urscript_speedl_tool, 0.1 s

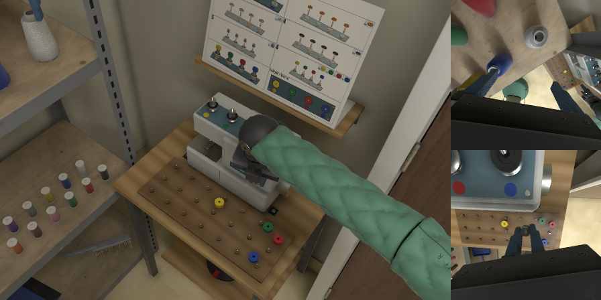R 96 828 576, 6 98 17, 93 1 -38, 17. L -413 455 696, 0 100 0, 100 0 7, 110. Camera 1715, 2 78 63, 100 -2 0

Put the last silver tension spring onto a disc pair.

speedl(in_tool([0.087, -0.015, -0.197, -0.06, 0.00, 0.38]), a=5) # right
rq_move(231) # right
speedl(in_tool([0.000, 0.000, 0.000, 0.00, 0.00, 0.00]), a=5) # left
rq_move(0) # left
